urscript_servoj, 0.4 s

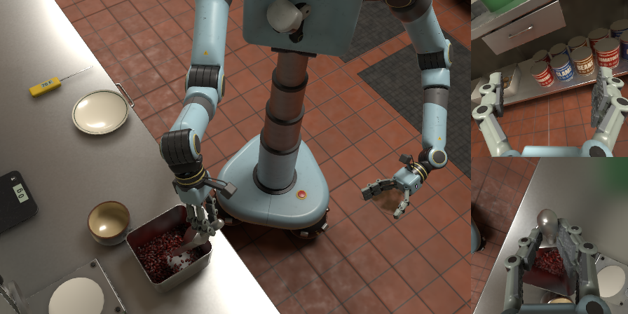R joints 59 -6 63 13 -102 114, 682 -121 1121, 29 30 -91, 94 -29 20, 20. L joints -17 33 82 -47 45 -139, 410 319 863, 74 -64 -19, -65 -63 -42, 104. Torso joints 543. Camera 1154 15 2168, -54 -9 -84, -19 98 1
servoj([1.0280, -0.0994, 1.0958, 0.2329, -1.7826, 1.9947]) # right
rq_move(206) # right
servoj([-0.2990, 0.5706, 1.4322, -0.8183, 0.7877, -2.4260]) # left
rq_move(0) # left
set_torso([0.543])

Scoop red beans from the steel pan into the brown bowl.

servoj([0.9920, -0.0085, 1.0961, 0.4153, -1.6385, 2.2053]) # right
rq_move(255) # right
